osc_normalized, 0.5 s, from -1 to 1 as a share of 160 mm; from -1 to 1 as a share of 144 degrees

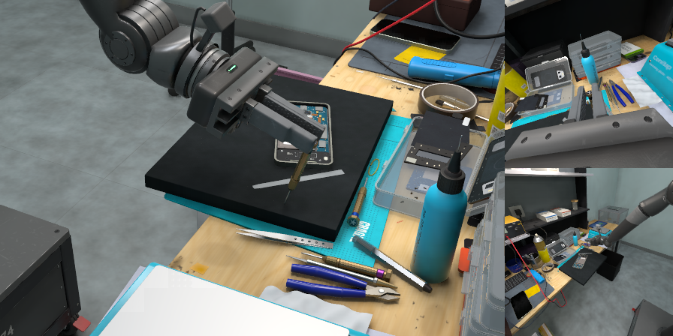R 853 -65 126, 95 -4 -30, -4 -100 0, 13. Camera 1056 -688 532, -32 76 -57, 91 42 4

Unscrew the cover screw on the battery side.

[-0.118, 0.006, -0.018, 0.000, -0.003, 0.000, 0.78]
